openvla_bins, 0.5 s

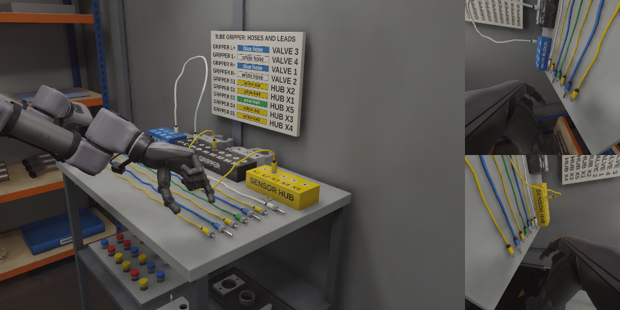R -76 93 753, 46 82 -34, 80 -22 56, 47, tips 15 4 123, 24 89 124, 5 44 74, -11 40 66, -27 38 59. L -523 -77 1246, -51 45 74, -72 25 -65, 46, tips 15 -5 124, 24 -88 124, 5 -43 74, -11 -40 66, -27 -37 59. Base. Camera 1309, 1 -95 -32

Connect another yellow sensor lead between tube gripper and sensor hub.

128 167 160 127 128 128 124 128 128 128 128 128 128 128 128 128 128 128 128 128 128 128 147 175 139 127 128 128 121 128 128 128 128 128 128 128 128 128 128 128 128 128 128 128 128 128 128
